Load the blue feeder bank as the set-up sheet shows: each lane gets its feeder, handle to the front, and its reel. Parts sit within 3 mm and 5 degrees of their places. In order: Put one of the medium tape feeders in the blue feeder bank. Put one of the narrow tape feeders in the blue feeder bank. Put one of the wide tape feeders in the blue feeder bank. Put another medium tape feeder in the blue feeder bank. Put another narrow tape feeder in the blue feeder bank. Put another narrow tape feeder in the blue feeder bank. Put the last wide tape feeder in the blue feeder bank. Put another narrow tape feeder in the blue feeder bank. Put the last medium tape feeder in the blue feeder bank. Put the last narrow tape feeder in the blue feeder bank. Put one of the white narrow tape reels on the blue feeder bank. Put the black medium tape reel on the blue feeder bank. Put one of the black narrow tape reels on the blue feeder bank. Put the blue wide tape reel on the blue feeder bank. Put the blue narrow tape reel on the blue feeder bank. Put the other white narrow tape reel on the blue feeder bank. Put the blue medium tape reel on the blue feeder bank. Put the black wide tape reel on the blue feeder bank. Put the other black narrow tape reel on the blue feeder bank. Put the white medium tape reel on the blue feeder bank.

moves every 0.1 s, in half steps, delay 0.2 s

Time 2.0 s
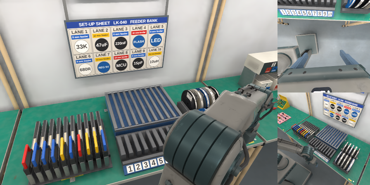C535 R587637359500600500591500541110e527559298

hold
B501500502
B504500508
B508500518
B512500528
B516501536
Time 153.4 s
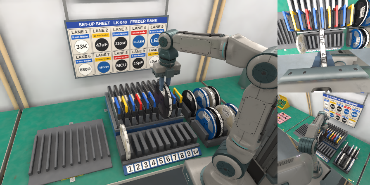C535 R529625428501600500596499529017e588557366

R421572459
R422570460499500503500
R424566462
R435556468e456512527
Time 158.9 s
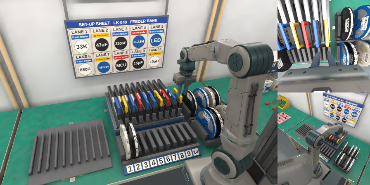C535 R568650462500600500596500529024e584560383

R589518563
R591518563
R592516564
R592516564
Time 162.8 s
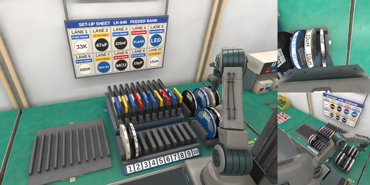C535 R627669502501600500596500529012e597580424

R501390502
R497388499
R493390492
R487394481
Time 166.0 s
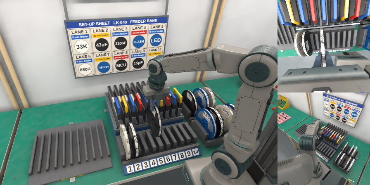C535 R518647420501600500596499529012e582558371

R469512490
hold
hold
R502498499
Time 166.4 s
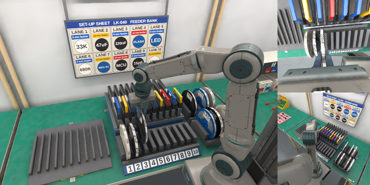C535 R508651417501600500596499529012e577559374

hold
hold
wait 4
R500516500
R500536500499500503500
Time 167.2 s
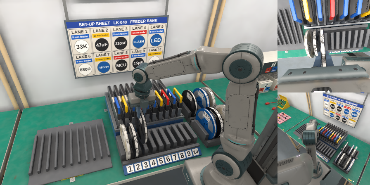C535 R508651417500600500596500529012e577559374

R500548500
R500554500
R500564500
R500570500e476512532
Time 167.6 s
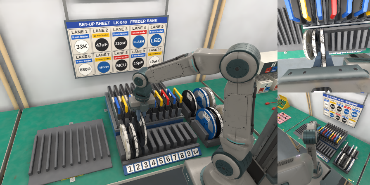C535 R508659417499600500596501529012e574560377

R499562498e479512531
R500544500
R501522497
hold
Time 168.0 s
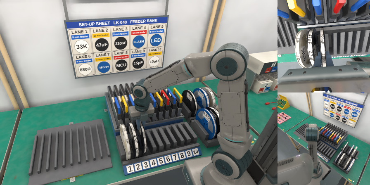C535 R508673417499600500596501529012e570562383

R500502500
hold
R500502500500500500510
R500500500500500500500
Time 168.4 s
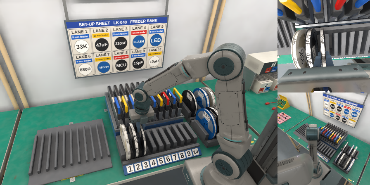C535 R508674417499600500596501529012e569562383

hold
hold
R500498500
hold
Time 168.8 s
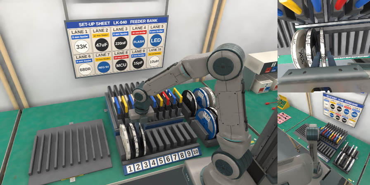C535 R508674417500600500596501529022e569562383

hold
hold
hold
R500494500
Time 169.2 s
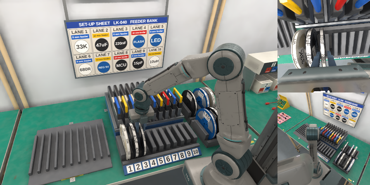C535 R508674417499600500596501529022e569562383

R500464500
R500430500
R502406499
R506398504500500500509
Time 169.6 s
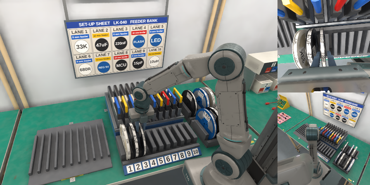C535 R508669417499600500596501529022e572561380

R527406516
R553424528
R576454538
R589480544499500498500
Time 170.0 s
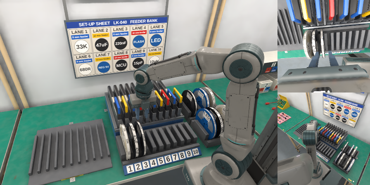C535 R512649419499600500596501529031e581558371

R596496546
R598500547
R600504547
R599506545
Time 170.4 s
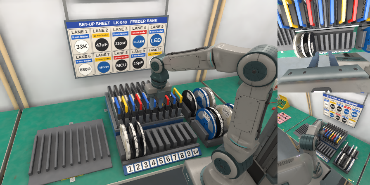C535 R531644428499600499596501529031e588557366

R601506542
R602506540
R601508538
R600508536
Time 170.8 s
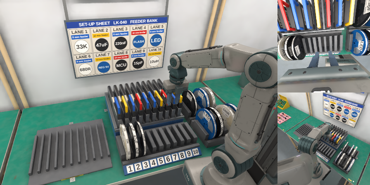C535 R552646437499600499596501529031e591557364

R602510533
R603512533
R605514530
R604516528
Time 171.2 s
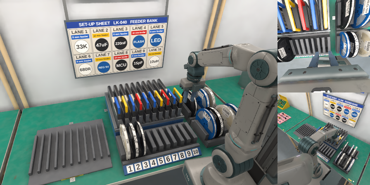C535 R574648444499600499596501529031e593557365

R603518526501500497500
R603518524
R604518524
R606520521
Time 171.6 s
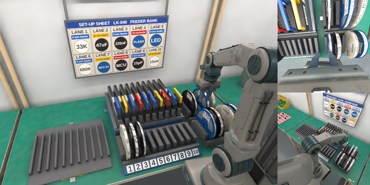C535 R597651450499600499596501529031e593557371

R605522519
R604522517e515510548
R604522515e520512550
R601522514e523514551
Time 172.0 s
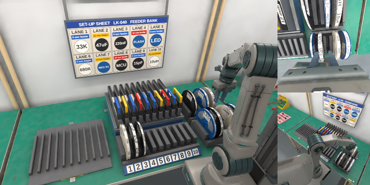C535 R619656454499600499596501529031e595559381

R583518512
R563514509
R534508505
hold
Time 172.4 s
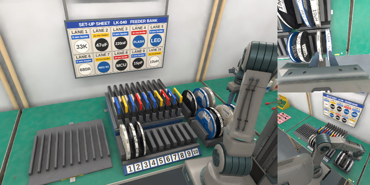C535 R639660457499600499596501529031e599561390

hold
hold
hold
hold
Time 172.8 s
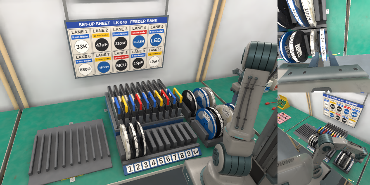C535 R641660457500600500596501529031e600562391

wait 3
R498522501500502500500
R498544501
R498558501
R500556500501500497500
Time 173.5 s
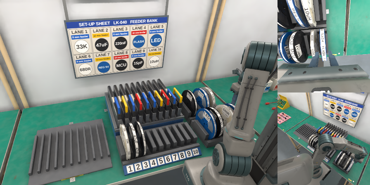C535 R641664457500600500596500529031e600563393

R499540498
R499520498500500500500
R499508498
hold
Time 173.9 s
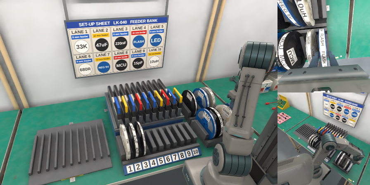C535 R641673457501600500596499529031e600564398

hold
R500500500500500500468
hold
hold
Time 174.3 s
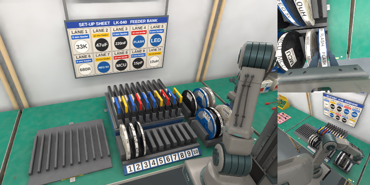C535 R641674457500600500596500529031e601564398

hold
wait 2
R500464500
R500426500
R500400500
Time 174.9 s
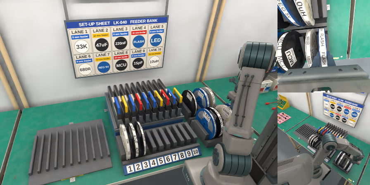C535 R641674457500600499596500529021e600564397

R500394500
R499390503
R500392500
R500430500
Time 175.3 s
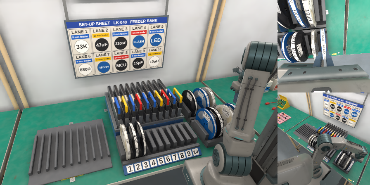C535 R641655457500600500596500529000e599561389

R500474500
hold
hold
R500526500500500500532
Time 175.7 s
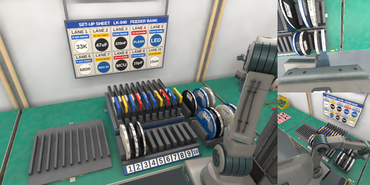C535 R641640457500600500596500529000e598559383

R500554500
R500572500
R502574499
R502564499
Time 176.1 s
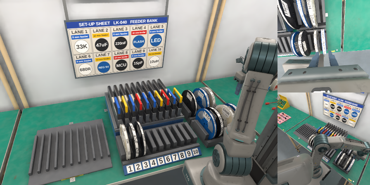C535 R641647457500600500596500529032e598560387

R500548500
R499526498
hold
R500500500
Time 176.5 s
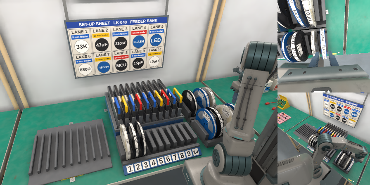C535 R641660457500600500596500529032e599562391

hold
hold
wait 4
R500522500501498502500
R501544502
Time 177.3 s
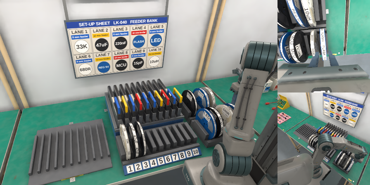C535 R641660457500600500596500529032e599562391

R501558502
R500556500
R499540498
R500522500
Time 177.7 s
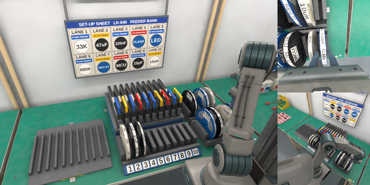C535 R641671457499600500596501529032e600564397

hold
hold
R500500500500500500468
hold
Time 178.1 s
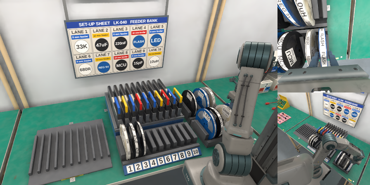C535 R641674457499600500596500529032e600565398

hold
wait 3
R500464500
R500426500
R500398500502500499500
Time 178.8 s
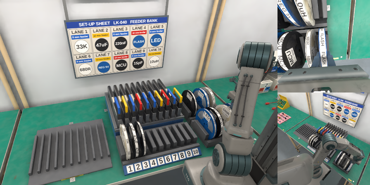C535 R641674457499600500596501529021e600565398

R500390500
R500388500
R502390499
R500390500
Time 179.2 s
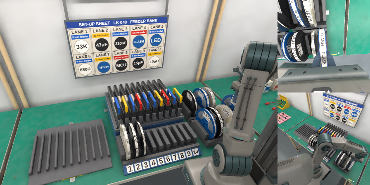C535 R641652457500600500596500529021e598560386

R500390500
R500390500
R500390500
R489392500
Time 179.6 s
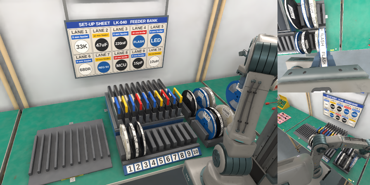C535 R641628457500600500596500529021e598559381

R475396496
R450410493
R426426491
R408448487
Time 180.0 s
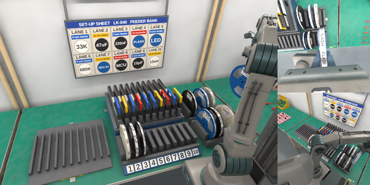C535 R638606456500600500596500529021e597558378

R398468484
R394484483
R391494482
R391504480
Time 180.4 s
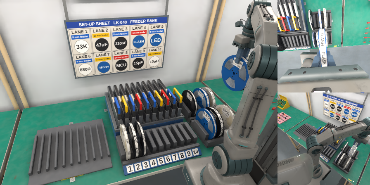C535 R618596453500600500596500529021e595557370

R392512480
R394518477
R395524474
R399530473e494500477
